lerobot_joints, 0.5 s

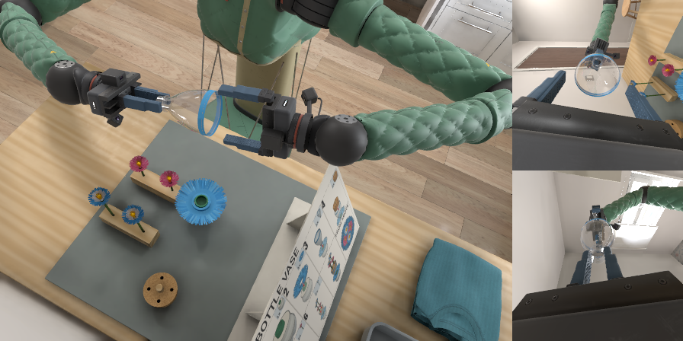R joints 75 28 -66 107 -23 31 92, 667 180 1219, -25 95 17, -92 -18 -34, 23. L joints 119 84 -103 120 162 -44 18, 630 316 1243, 25 -95 -17, 15 22 -96, 106. Torso joints 586. Base. Camera 976 545 1807, -44 -20 -88, -55 83 9
{"right_j1.pos": 75.2, "right_j2.pos": 28.1, "right_j3.pos": -65.8, "right_j4.pos": 107.1, "right_j5.pos": -22.6, "right_j6.pos": 30.7, "right_j7.pos": 91.8, "right_grip.pos": 21, "left_j1.pos": 119.3, "left_j2.pos": 83.6, "left_j3.pos": -103.3, "left_j4.pos": 120.2, "left_j5.pos": 161.8, "left_j6.pos": -43.5, "left_j7.pos": 17.6, "left_grip.pos": 96, "t1.pos": 586.4, "forward.pos": 0.0, "left.pos": 0.0, "turn_left.pos": 0.0}

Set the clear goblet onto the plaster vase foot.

{"right_j1.pos": 75.2, "right_j2.pos": 28.1, "right_j3.pos": -65.8, "right_j4.pos": 107.2, "right_j5.pos": -22.6, "right_j6.pos": 30.7, "right_j7.pos": 91.9, "right_grip.pos": 0, "left_j1.pos": 117.3, "left_j2.pos": 80.5, "left_j3.pos": -102.7, "left_j4.pos": 121.6, "left_j5.pos": 162.1, "left_j6.pos": -38.6, "left_j7.pos": 17.1, "left_grip.pos": 96, "t1.pos": 586.4, "forward.pos": 0.0, "left.pos": 0.1, "turn_left.pos": 0.0}
